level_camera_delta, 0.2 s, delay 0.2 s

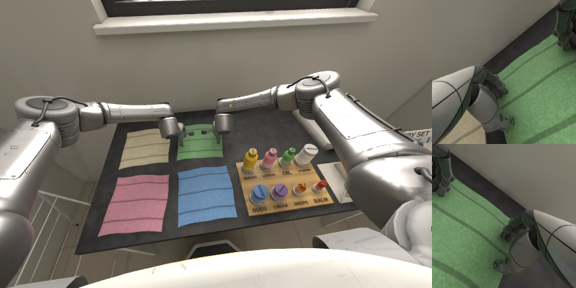R 6 673 569, 0 100 0, -10 0 100, 49, tips 13 18 134, 25 84 135, 6 84 135, -11 84 131. L -183 676 551, 0 100 0, 9 0 -100, 49, tips 13 -18 134, 25 -83 135, 6 -84 135, -11 -84 131. Base. Head -8 52. Camera 694, 0 79 61, 100 0 0

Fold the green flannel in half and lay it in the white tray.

R500502500500500500499t500500500i500500500m500500500r500500500 L500503500500500500501t500500500i500500500m500500500r500500500 B500500500
